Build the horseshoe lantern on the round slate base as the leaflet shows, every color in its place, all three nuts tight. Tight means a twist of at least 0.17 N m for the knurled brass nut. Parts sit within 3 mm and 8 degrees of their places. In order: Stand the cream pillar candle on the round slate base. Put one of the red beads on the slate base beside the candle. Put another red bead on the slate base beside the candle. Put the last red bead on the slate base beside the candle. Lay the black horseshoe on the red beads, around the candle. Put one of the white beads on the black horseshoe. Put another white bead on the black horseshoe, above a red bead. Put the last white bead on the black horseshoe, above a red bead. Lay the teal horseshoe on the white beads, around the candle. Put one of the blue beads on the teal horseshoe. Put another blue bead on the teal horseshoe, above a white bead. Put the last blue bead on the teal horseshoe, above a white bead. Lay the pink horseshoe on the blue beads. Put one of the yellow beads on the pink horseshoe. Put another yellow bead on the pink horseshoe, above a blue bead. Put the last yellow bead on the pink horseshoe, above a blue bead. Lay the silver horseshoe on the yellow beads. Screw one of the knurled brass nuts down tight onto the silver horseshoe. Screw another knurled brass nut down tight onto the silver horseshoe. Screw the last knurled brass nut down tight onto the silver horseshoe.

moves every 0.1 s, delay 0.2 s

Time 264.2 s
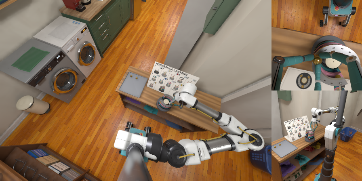C565 R580719314500600500437500578018t500486698i515504699m489511699e640648244

R498498499500541500500i469498489
R498497499500533500500i469499489m518476489
R498498499500524500500
R498498499500518500500i468501489m517474489
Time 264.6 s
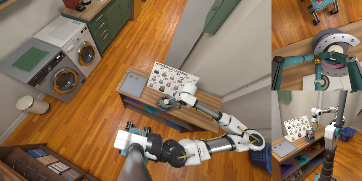C565 R580719314500600500482500598017t500486698i515504699m489511699e640647244

R498499499500499500500
Ri468503489m517472489
hold
hold
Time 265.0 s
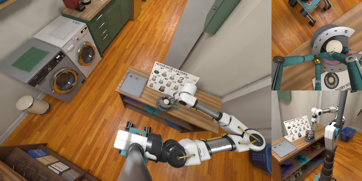C565 R580719314500600500494500600017t500486698i514504699m488511699e640647244

hold
Rt500514496i475499491m518479490
Rt500506498i489500497m507491497
Rt500499500i500501500m500500501
Ri501501500m499500500
Rt500498500i501501500m498500500
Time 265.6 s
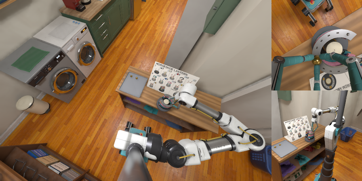C565 R580719314500600500491500600018t500486698i513506699m485510699e640647244

Rt500498500i501502500m497500500
R499499499t500496500i503503500m495501500
Rt500494501i505505500m494502500
Rt500495501m494502500
Rt500496501m495502500
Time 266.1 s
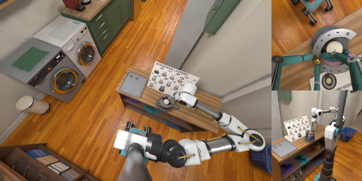C565 R580719314500600500492500600027t500481698i517509699m482511699e640647244

R499498500
R498487500m501500500
R497473501
R485467514500498500500
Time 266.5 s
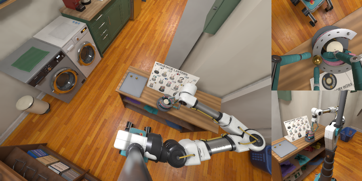C565 R580719313500600500492500600037t500476699i521512699m476513699e640647244

R470471530500496500500m501499500e487479542
R456484546500488500500
R449496553500479499500
R447504555500470500500
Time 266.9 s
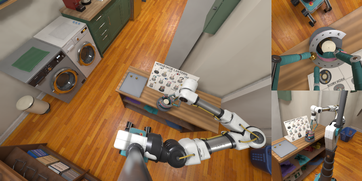C565 R574709320500600500488500599036t500476700i521512699m478512699e635640258

R447508555501464500500
R448511555501460500500e462502561
R448512554501457500500
R448512555501455500500
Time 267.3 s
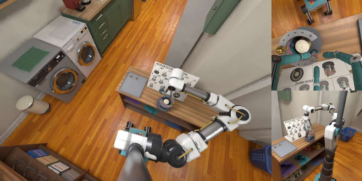C565 R557711339500600499454501589036t500476700i521512699m478512699e623639282

R448512554501453501500
R448512555501452501500
R448512554501451500500e444511545
R447512555501451500500e441511541
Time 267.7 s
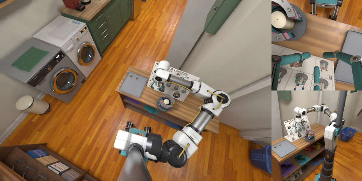C565 R539715358500600499414501551036t500476700i521512699m478512699e606642301

R447512555502452500500e438512537
R448513554501454500500e432514534
R449514554501455500500e428515529
R450519553502458500500e422518526
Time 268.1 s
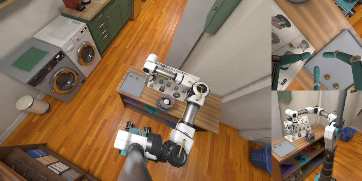C565 R521720377500600499400500495036t500476700i521512699m478512699e583646315

R453528550502461501500e420524520
R462537540502466500500e429528512
R474545528502472500500e444530506
R486542515502481500500
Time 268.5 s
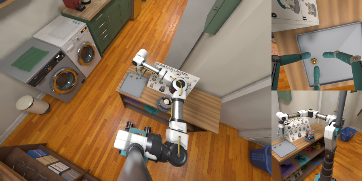C565 R504728396500600498415499447036t500476700i521512699m478512699e555653322

R495533506
R499519501
R500509499
hold
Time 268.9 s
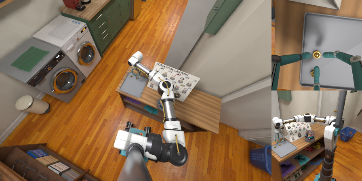C565 R500742401500600499428499430036t500476700i521512699m478512699e548661322

hold
hold
hold
hold
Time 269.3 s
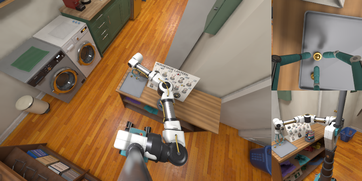C565 R500744401500600500428500430036t500476700i521512699m478512699e548662322

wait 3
R499509498
R498518498
R497523498
R497519499
R498511498
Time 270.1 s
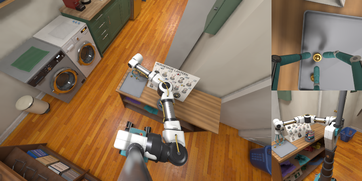C565 R500748401500600500428500430036t500476700i521512699m478512699e547665322

hold
hold
R500500499
hold
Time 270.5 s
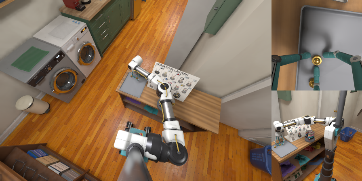C565 R499752401500600500428500430036t500476699i521512699m478512699e546666322

Rt500503500i498499500m502499500
Rt500505500i497498500m504498500
Ri497498500
Rt500505500i497498500m504498500
Rt500504500i497498500m504498500
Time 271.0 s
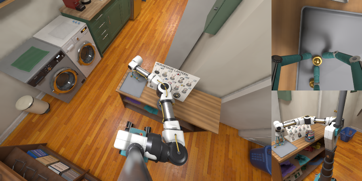C565 R500752401500600500428500430029t500480699i518511699m481511699e546666322

Ri497498500
Ri499499500m502499500
Rt500505498i494496498m506496498
R499498498t500508497i490494496m510494496
R499486498i491495497
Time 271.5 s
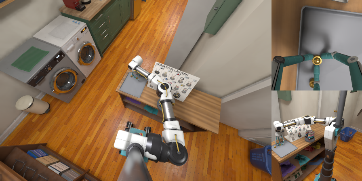C565 R500752401500600500428500430022t500484699i516509699m484509699e546666322

R500470497500499500500i491495497m510495497
R504451492500497500500e517472502
R509441483500493500500e532465500
R519441470500486500500e551464496
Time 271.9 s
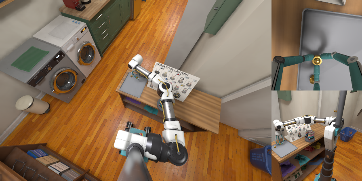C565 R500744400500600500429500430020t500485698i515508699m485509699e550662322

R527450458500478500500
R534462448499472500500
R537471442499467500500
R538477440499464500500
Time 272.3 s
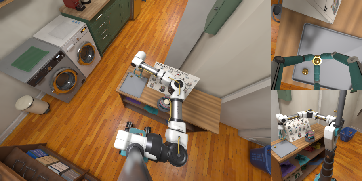C565 R508725388500600501446501416020t500485698i515508699m485509699e571650319

R539481439499461500500e563489471
R539482439498460500500
R539482438498459499500
R538483438498458499500
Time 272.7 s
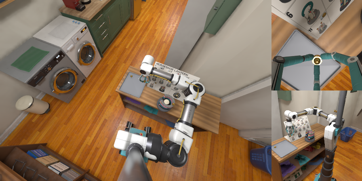C565 R522718368500600501489501401020t500485698i515508699m485509699e594646309

R538485438499458499500
R539486439499460500500
R539489438499461500500e548499451
R539492438498463500500e545500448
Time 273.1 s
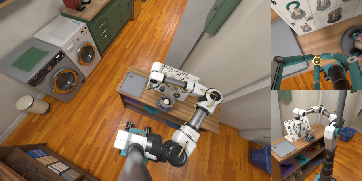C565 R536713346500600501537501407020t500485698i515508699m485509699e612645296

R539495438498466499500e542503446
R536499443498470499500e536505446
R531502450499475499500
R522507464499484500500
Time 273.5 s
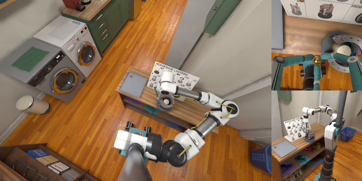C565 R550711326500600501572501431020t500485698i515508699m485509699e627646278

R512510478
R504509490
R500505497
hold
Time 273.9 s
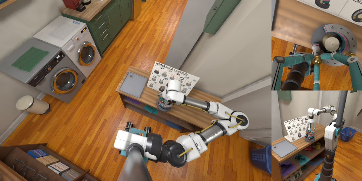C565 R555714316500600500581501442020t500485698i515508699m485509699e632648268

hold
Rm509494497
hold
hold
hold
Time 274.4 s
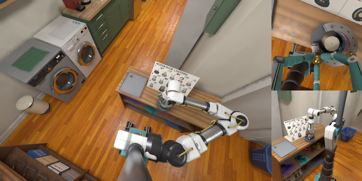C565 R556714316500600500581500441020t500485698i515508699m485509699e632648268

R498499500
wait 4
R499499501
R499500504
R499501505
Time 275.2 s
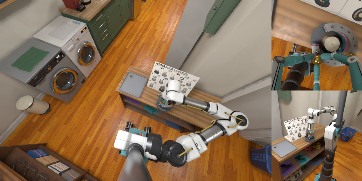C565 R556714316500600500581500441020t500485698i515508699m485509699e632648268

R499502506
R499502506
R499503505
R499504503
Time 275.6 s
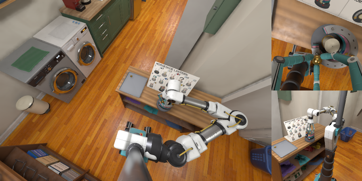C565 R556715318500600500581500442020t500485698i515508699m485509699e632649269

R499505501
R499505500
R499505499
hold
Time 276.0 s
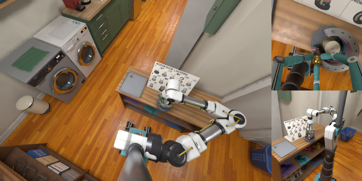C565 R556717320500600500581500441020t500485698i515508699m485509699e632650270

R499501499
R499499499
hold
hold
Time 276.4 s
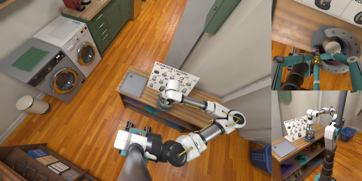C565 R556718320500600500581500441020t500485698i514508698m485508699e632650269

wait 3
R499499499500524500500
R499500499500549500500
R499500499500567499500
R499500499500572499500e503497496
R499499499500573500500
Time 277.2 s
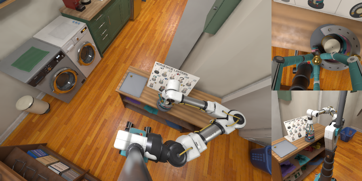C565 R556718320500600500556500417020t500485698i515508698m485509699e632650269

R499499498500573500500
R499499498500573500500e501495496
R499500499500573500500
R499499499500573500500
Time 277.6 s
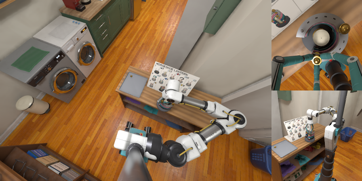C565 R556718320500600500472500404020t500485699i515508698m485509699e632649269

R499499498500573500500m508493497
R498499499500573500500e500496498
R498499499500573500500
R498499499500573500500
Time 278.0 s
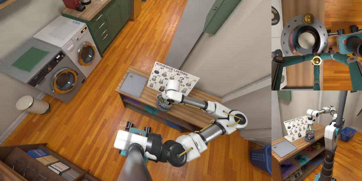C565 R556718320500600500408500460020t500485699i515508698m485508699e632648269

R498499499500573500500
R498499499500573500500e501496496
R498499499500573500500
R498499500500574500500
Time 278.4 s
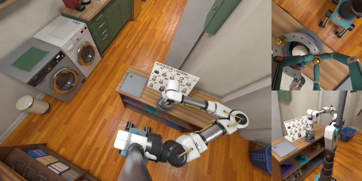C565 R556718319500600500411500546020t500485699i515508698m485508699e632647269

R499499500500574500500
R499499500500573500500e501498497
R499499500500573500500
R499499500500573500500e501494496
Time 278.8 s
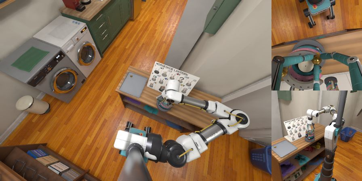C565 R556718319500600500480500598020t500485699i515508698m485508699e632645269

R499499500500573500500
R499499500501573500500
R499499499501573500500
R499499499500573500500e502497495
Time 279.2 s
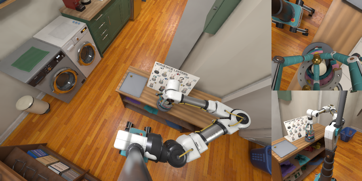C565 R556718320500600500563500578020t500484699i515507698m485508699e632644269

R499499500500569500500
R499499500500549500500
hold
R499499499500508500500
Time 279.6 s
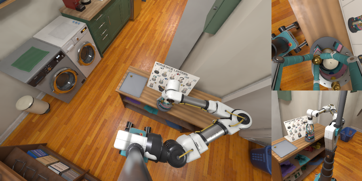C565 R556718320500600500600500504020t500484699i515507698m485508699e632642269

hold
hold
R499499499500496499500t500505499i493497498m506495498
R499499499500491499500t500502499i498499499m502498499
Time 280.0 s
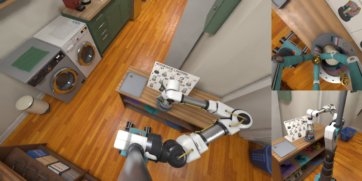C565 R556718320500600500600500491020t500484699i515508698m485508699e632642268

R499499499500481500500t500499500i501500500m500501500
R498499499500470500500i501501500m499501500
R498499499500454500500t500498500i502501500m499502500e502502497
R498498499500442500500i502501500m498501500
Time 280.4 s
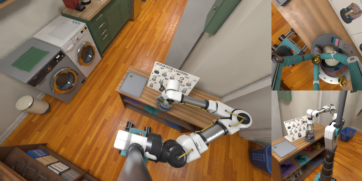C565 R556718319500600500600500505022t500483699i516508699m484508699e632643268

R498498499500434500500
R499499499500431500500t500499500e502505497
R499499499500429500500t500498500i501501500m499501500
R499499499500429500500i501501501
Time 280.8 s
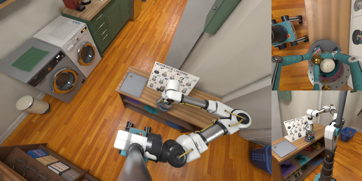C565 R556718320500600500573500568026t500481699i518509699m482509699e632644269

R498499499500429500500t500498501m499501501e502504497
R499499499500430500500
R499499499500430500500m500501500
R499499499500430500500
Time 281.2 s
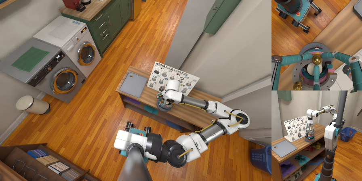C565 R556718320500600500496500600030t500479699i519510700m481510699e632645269

R499499499500429500500e501503498
R499499500500429500500i500501500
R499499500500429499500
R499499499500430500500
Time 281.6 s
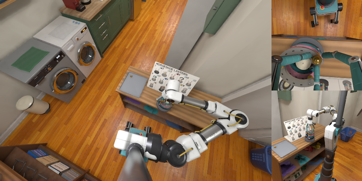C565 R556718319500600500422500563030t500478700i519510700m481511699e632647269

R499499499500430500500e503503496
R499499499500430500500
R498498500501429500500
R498499500500429500500
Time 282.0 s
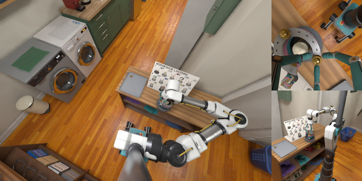C565 R556718319500600500401500483031t500478700i519511700m481511699e632648269

R499499499500429500500e500503498
R499499499500430500500
R498498499501430500500
R498499499501430500500
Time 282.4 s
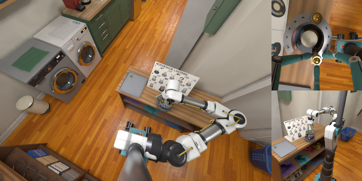C565 R556719320500600499448499414031t500478700i519511700m481511699e632649269

R499499500500429500500e502502497
R499500500500429499500
R499499500500430500500
R498499499500434500500
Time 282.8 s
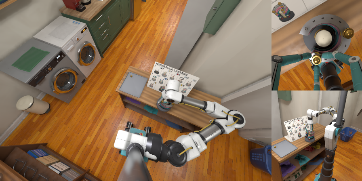C565 R556719320500600500530500405031t500478700i519511700m481511699e632650270

R498499499500453500500
hold
hold
hold
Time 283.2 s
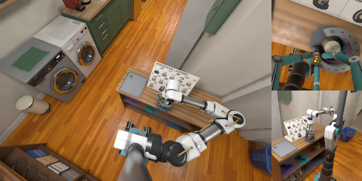C565 R556718320500600500585500447031t500478700i519511700m481511699e632651270

hold
R499499499500500500500t500504500i498498500m502499501
Rt500506500i496497500m503498501
Ri496497500m504497500
Rt500503499i496498499m504497499
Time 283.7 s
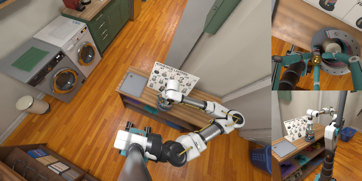C565 R556718320500600500586500450027t500481700i518510700m482510700e632651270

R499499499500504500500i499499500m502499500
R498498499500525500500m502499500e502496496
R498498499500549500500i498499499m502499499
R498498500500566500500t500506498i492497497m507495497
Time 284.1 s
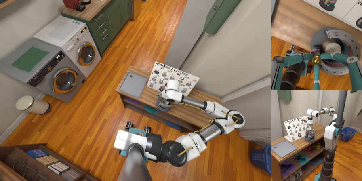C565 R556718320500600500585500447022t500483699i515508700m485509700e632651269

R499498500500572499500t500508498i487495496m511492496
R499498500500574499500i487495496m510492496e502496497
R499498499500574499500
R499498499501574500500i488496496
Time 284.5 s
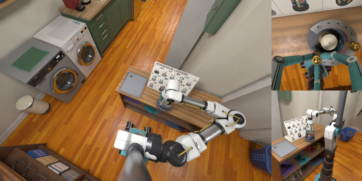C565 R556718320500600500524500403020t500484699i515507699m486509700e632650270

R499498499501574500500t500506498i489497496m509492496e501495495
R499498499500574500500
R499498499500575500500i490496497m509493497
R499499499500575500500i489496496m510492496
